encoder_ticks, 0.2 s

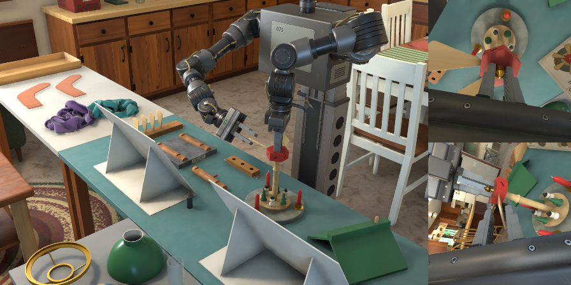R joints 67 8 -84 76 -16 19 -63, 548 197 222, -3 99 -16, 57 -12 -81, 20. L joints 119 35 -127 99 -67 20 90, 544 312 235, 0 0 -100, 87 50 0, 15. Torso joints 726. Base. Camera 1530 1144 912, -58 -67 -46, -75 66 -1
2806,2139,1093,2915,1864,2265,1329,20,3398,2445,606,3177,1283,2271,3078,15,726,0,0,2048

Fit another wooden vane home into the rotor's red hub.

2825,2212,1093,2980,1839,2277,1333,20,3397,2444,606,3177,1283,2272,3078,0,726,0,0,2048
